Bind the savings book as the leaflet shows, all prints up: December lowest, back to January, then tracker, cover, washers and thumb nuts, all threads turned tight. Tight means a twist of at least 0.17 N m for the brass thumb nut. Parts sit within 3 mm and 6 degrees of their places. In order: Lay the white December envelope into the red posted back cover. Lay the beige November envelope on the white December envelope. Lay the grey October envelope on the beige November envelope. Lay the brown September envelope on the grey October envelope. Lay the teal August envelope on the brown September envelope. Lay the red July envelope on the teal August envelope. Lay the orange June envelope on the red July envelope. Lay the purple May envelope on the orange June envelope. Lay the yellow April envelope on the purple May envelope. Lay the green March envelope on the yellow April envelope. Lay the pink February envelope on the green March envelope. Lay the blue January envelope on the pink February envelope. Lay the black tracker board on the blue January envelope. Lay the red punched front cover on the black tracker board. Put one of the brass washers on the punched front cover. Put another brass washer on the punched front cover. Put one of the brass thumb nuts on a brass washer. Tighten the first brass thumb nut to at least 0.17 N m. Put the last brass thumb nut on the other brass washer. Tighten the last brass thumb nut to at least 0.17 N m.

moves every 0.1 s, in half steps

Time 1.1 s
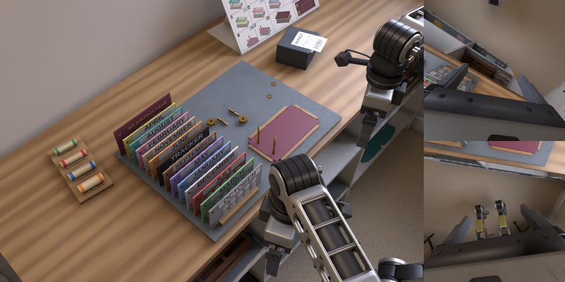C550 R574672400500600500539500592110e632629442 L524685339500600500461500408110e553641274

hold
R500496500 L500496500
R500482500e500482500 L500482500e500482500
R500466500e500464500 L500464500e500464500
R500452500e500454500 L500452500e500454500
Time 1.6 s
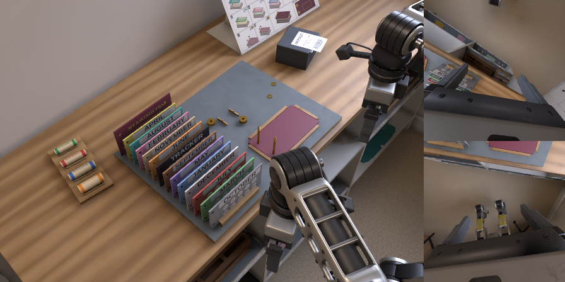C550 R574666400500600500539500592110e632625441 L524679339500600500461500408110e553637274

R500446500e500454498 L500448500e500454502
R500450500e500456498 L500450500e500454502
R500458500e500458500 L500456500e500458500
R500460500e500458500 L500460500e500458500
R500460500e500458500 L500462500e500458500
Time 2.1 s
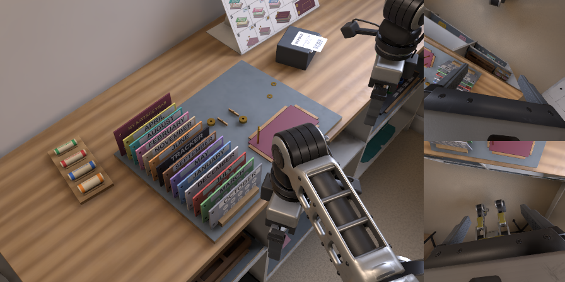C550 R574653400500600500539500592110e632613441 L524667339500600500461500408110e553625274

R500470500e500462502 L500470500e500462498
R500486500e501476504 L500486500e498478498
hold
hold
hold
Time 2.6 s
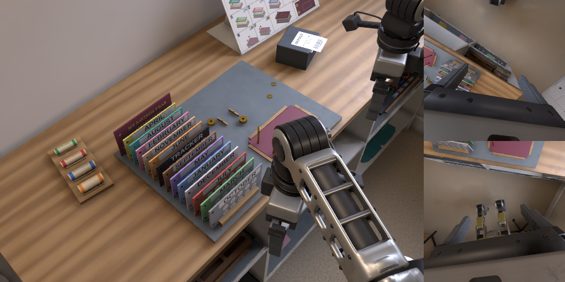C550 R574651400500600500539500592110e632607442 L524664339500600500461500408110e553620274

hold
L500498500
B500500508
B500500522
R500500498 L500500498 B500500539
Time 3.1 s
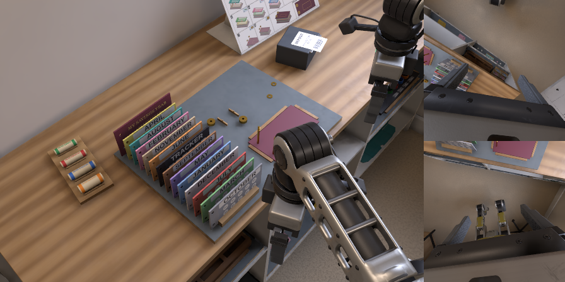C550 R572651397500600500535500594110e629607441 L524664333500600500465500406110e555620271

L499500496 B500500553
R500500498 B500500562
R500500498 B500500567
B500500568
B500500564
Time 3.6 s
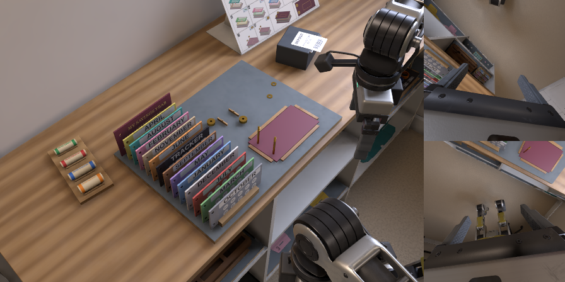C550 R560651378500600500515500599110e605607433 L527664306500600500486500401110e572620250

B500500555
B500500542
B500500526
B501500510
R501500504 L498500502 B507500501
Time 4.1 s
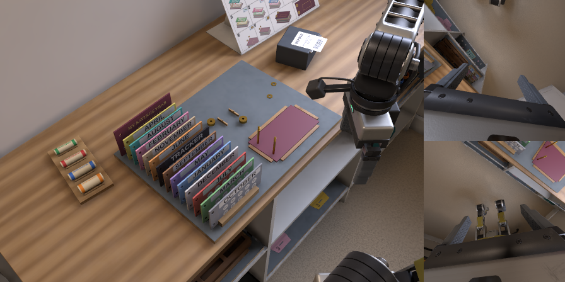C550 R555651365500600500501500600110e592607426 L532664289500600500499500400110e584620240

L498500502 B517500499
R496500501 B529500500
B540500500
B549500501
B557500501
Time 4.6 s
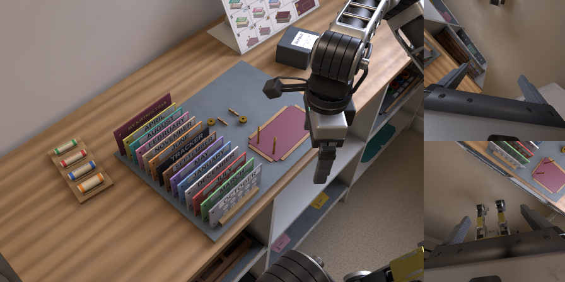C550 R538650366500600500501500600110e576607426 L515664290500600500499500400110e567620241

B562500501
B565500500
B565500500
B564500500
B561500501
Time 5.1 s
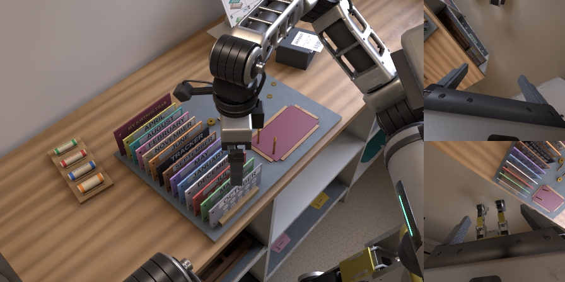C550 R500651366500600500501500600110e541607426 L477664290500600500499500400110e532620241

B556500501
B548500500
B539500500
B529500500
B517500500
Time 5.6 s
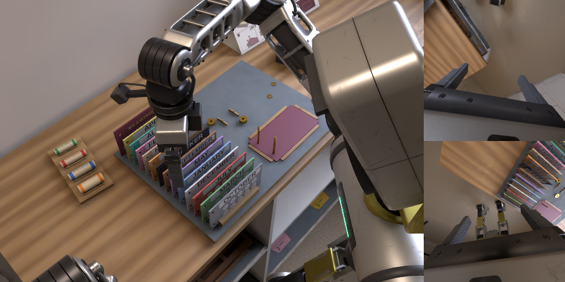C550 R477651366500600500501500600110e516607426 L454664290500600500499500400110e508620241

hold
B500500496
B500500488
B500500478
R498502502 L498502502 B500500470
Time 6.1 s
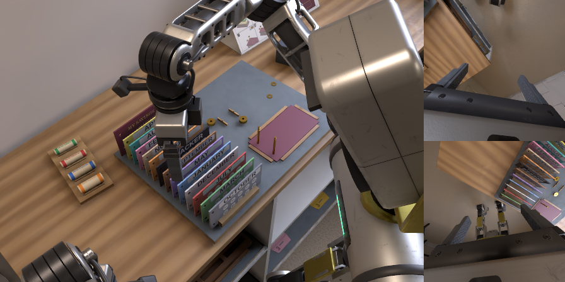C550 R479651370500600500505500600110e518607428 L452664295500600500495500400110e503620243

B501500463
B501500456
B500500448
L498500502 B500500442
L500498502 B500500436
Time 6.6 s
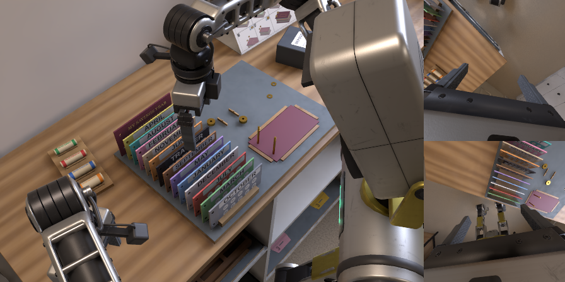C550 R487651388500600500524500597110e535607437 L447664319500600500476500403110e488620257

R500500502 B500500431
B500500427
B500500423
L500500502 B500500420
B500500419
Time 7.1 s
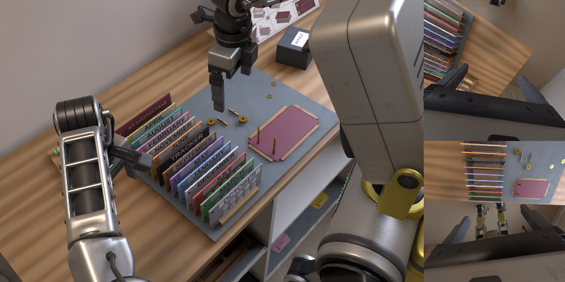C550 R506651410500600500551500586110e565607444 L447664356500600500449500414110e470620284

B500500418
B500500418
B500500418
B500500420
B500500422
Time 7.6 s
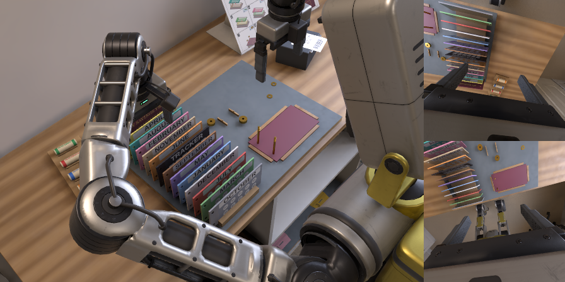C550 R532651427500600500575500567110e599608441 L460664393500600500426500433110e459620319

B500500426
B500500430
L500500498 B500500435
B500500441
B500500447
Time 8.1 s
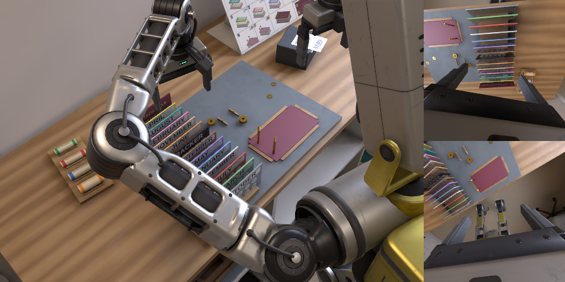C550 R556651435500600500589500546110e625608431 L478664419500600500411500454110e459620348

B500500454
R498500500 B500500461
B500500469
L498500498 B500500477
B500500486
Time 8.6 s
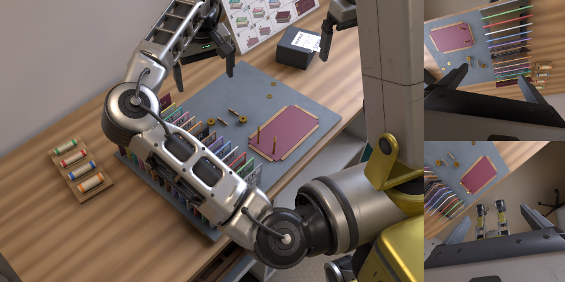C550 R568651436500600500594500535110e637607423 L489664430500600500406500465110e462620364

R498500498 L498500498 B500500494
hold
hold
hold
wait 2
R495508507500504500500
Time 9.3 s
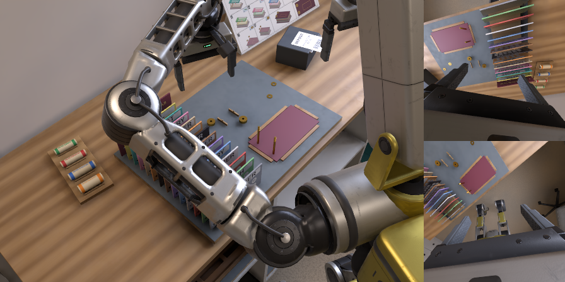C550 R568651436500600500594500534110e638607422 L489664431500600500406500465110e462620365

R487522517500510502500e490516514
R479538528503516504500e487530527
R471552538503522504500e482540534
R466564545503528506500e476550537
R462578548503532507500e475562539
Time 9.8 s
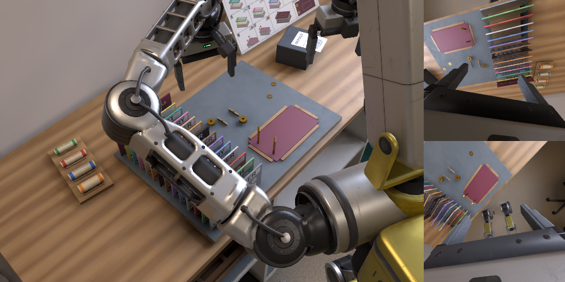C550 R562662444498600502598502518110e634616430 L489664431500600500406500465110e462620365

R460586548503534507500e475572539
R459590544501534508500e474578537
R463592540501534508500e479576530
R469588532501532508500e484574523
R474578523500528508500e489566516
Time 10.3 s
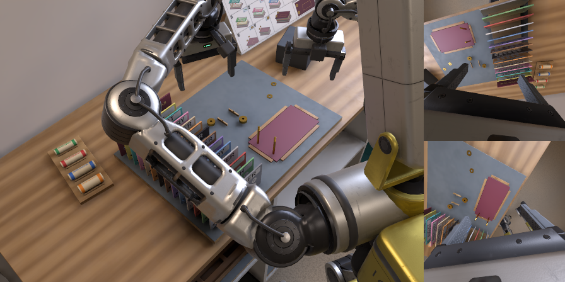C550 R552686455492600505599509486110e627636439 L489664431500600500406500465110e462620365

R481562516500524508500e492550510
R486544511501518506500e495534505
R493524505e496520503
R498508502500502500500e498512502
Re500502500
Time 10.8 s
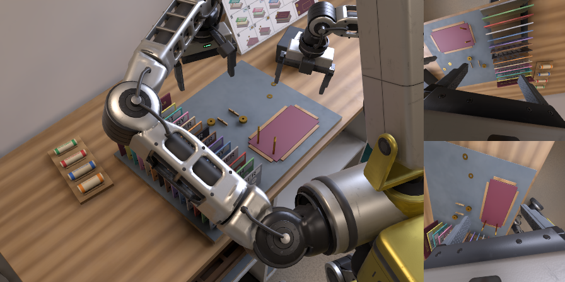C550 R549696458489599506596512474110e626645440 L489664431500600500406500465110e462620365

hold
hold
R498498498500502500500 L499504492500488500460
R497500496500504500500 L496514480500472500460
R497500493500506500500 L492524467500448500460
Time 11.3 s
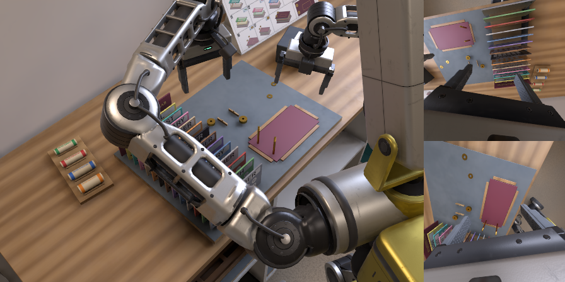C550 R549696458489599506595512472110e625644440 L488665429500600500410500456077e461620363

R495500487498508498500 L490534455500428500460e474500458
R492500481497512496500 L490538447500418500460e472500450
R490502478497516496500 L490540445500414500475e472506448
R489500474497518496500 L488542445500412500500e474510450
R488498470495522497500 L488540445500410500500e476510450
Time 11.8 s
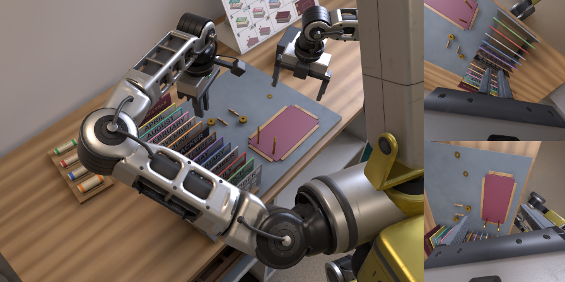C550 R546697453492600505591509460110e622643440 L485676415499600500464500407014e453622350

R486500466495524497500 L489540443500412498500e478514449
R483500464495526495500 L489540443500412498500e480516449
R483500464495526495500 L490542445500412500500e483520450
R486500468495524497500 L488544445500414500500
R489500474497520496500 L491556451500424500500e478546459
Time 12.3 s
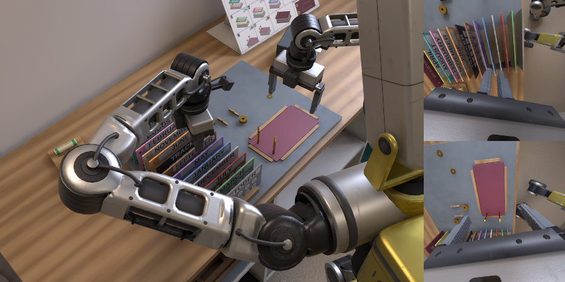C550 R542697443497600502580504440110e616642440 L482687400500600500544500410014e448627336

R490500478497516496500 L491570461500436500500
R492502481497512496500 L493580475498458500500e485546486
R495500485498510498500 L498578488500478500500e489542498
R496500491498506500500 L501564496500492500500e495526507
R497500494498504500500 L500548498
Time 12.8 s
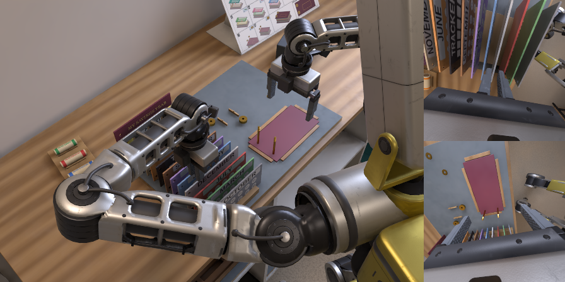C550 R540696439499600500572501431110e613641439 L481706394500600500572500431014e444638333

R497500496 L500526500
hold
L500500500
hold
L500502500
L498510500
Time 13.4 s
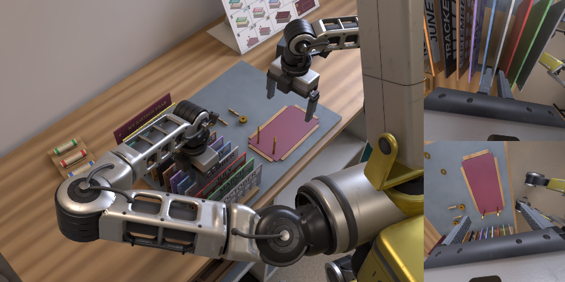C550 R540696438499600500572500430110e613641439 L481710394500600500572500430014e444639334

L498520498
L500526498e496520501
L500526500e496522503
L500516500
hold
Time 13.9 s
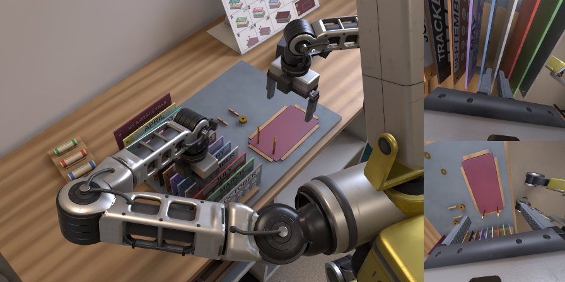C550 R540697438499600500572500430110e613642439 L481716394500600500572500430014e443643334

hold
hold
L500500500500500500486
hold
hold
hold
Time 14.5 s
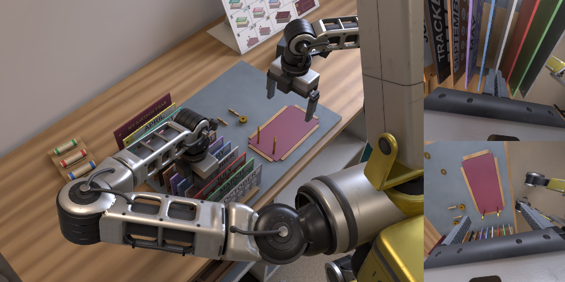C550 R540696438499600500572500430110e613641439 L481716394500600500572500430003e443643334

L500488500
L500468500
L500438500
L500406500
L500402500
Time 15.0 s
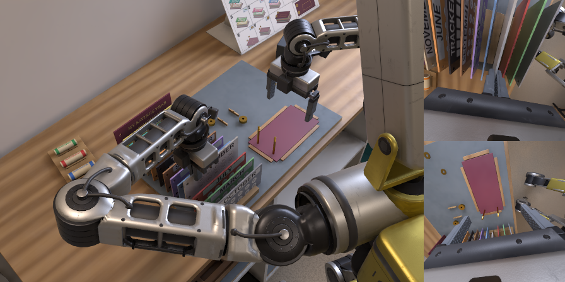C550 R540697438499600500572500430110e613641439 L481703394500600500572501430003e444640332

L500426500
L500456500
L500482500
hold
hold
hold
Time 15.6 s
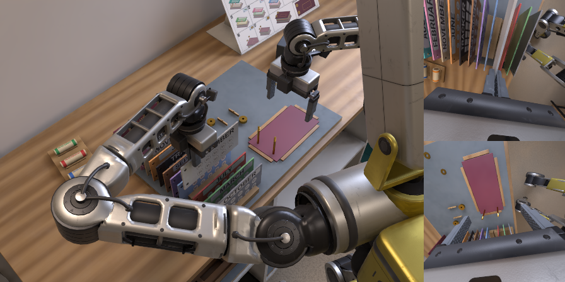C550 R540697438499600500572500430110e613641439 L481692393500600500572500430003e444637331

R500500500500500500493
hold
hold
hold
hold
R501496496505496503500
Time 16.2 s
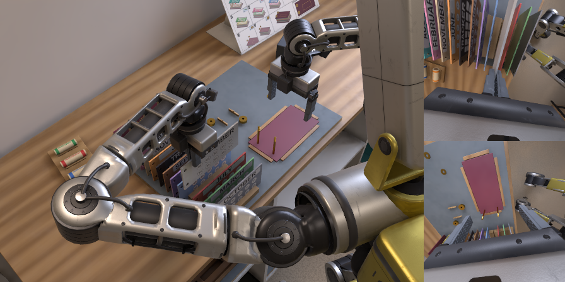C550 R540697438499600500572500430103e613641439 L481692394500600500572500430003e444637331

R502492489510490508500 L500498500
R502486479517484517500 L500484500
R503480471525476524500 L503470506499498496500e505482503
R503474463528472527500 L516470521494492481500
R501472461530468529500 L528480540491484465500
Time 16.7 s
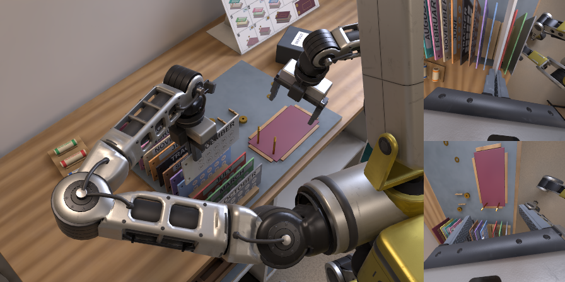C550 R541692432481597516581525446103e621639439 L482687395506600498573495432003e445634333

R493472463532468531500 L536496552489478453500
R479474465530468531500 L542508559488474447500
R443478478528470529500 L542512563488472445500
R405486493528472527500 L542512563488472445500
R387494503522476522500 L538510560488474447500
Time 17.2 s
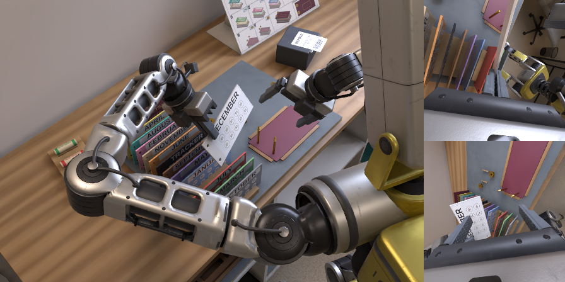C550 R529686425449580532579558482103e622639439 L493688411552585493574451454003e446638345

R388502509518480519500 L533508555491478453500
R409514515513488514500 L524506542494484467500
R434526516507494507500 L515504526496488478500
R456528516 L508500511498494490500
R470526514500498502500 L502500502
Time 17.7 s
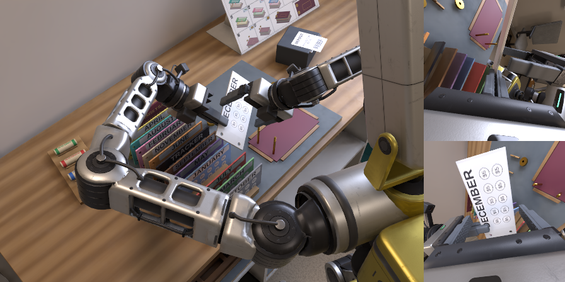C550 R508689428438571533574567497103e607645439 L499690420574567497563430467003e447644351

R485516509
R496506503 L500500500
hold
hold
R502502502502500500460
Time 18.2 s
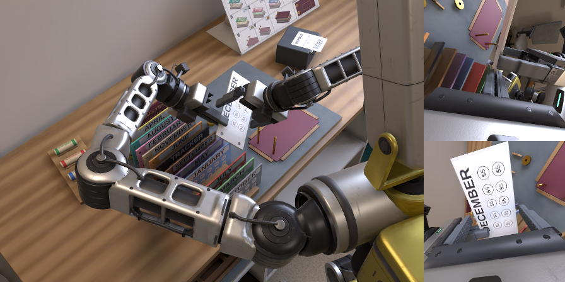C550 R505692430437570533574567497103e606646439 L499689421574567497563430467003e447644351

R504502501502500500460
R504502499500500500460
R502500500500500500490
R500500500500500500490
R500500500500500500490
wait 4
L500500500500500500512
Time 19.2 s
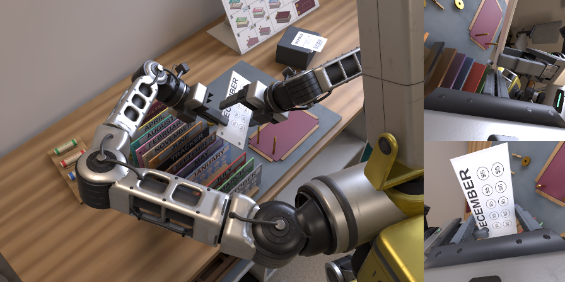C550 R505692430437570534574567498085e606647439 L499689421574567497563430467003e447644351

hold
hold
hold
L492492500
L478480500
R505502503497502496500 L453478501501504508500e502484498
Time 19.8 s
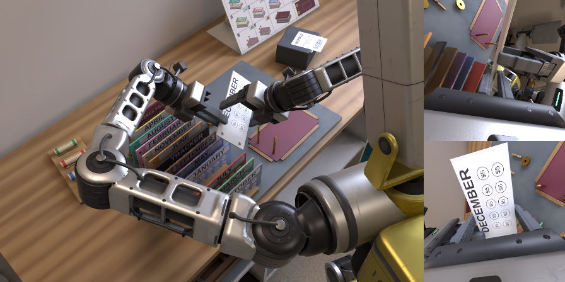C550 R506692430437570534574567498085e606647439 L497688421574567497563430467015e447644351

R514506508493506493500 L429488499506512523500e505474503
R528512517487514486500 L413504500509520539500
R544522526478524478500 L409520501511524549500
R557528532472530471500 L408530499512526555500
R565530535468532469500 L408534499513526557500
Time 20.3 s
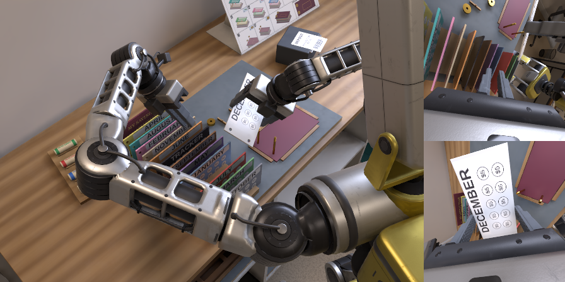C550 R515697435455584530581552475085e609645439 L474690421545589494575458449015e448638352

R570530536467534467500 L409532501514526554500
R570530536467534465500 L411530502514526554500
R567530534467532465500 L423536502510522545500e499494494
R565528531467532467500 L447554502506514531500e499500496
R554530527474528472500 L472566501503508518500
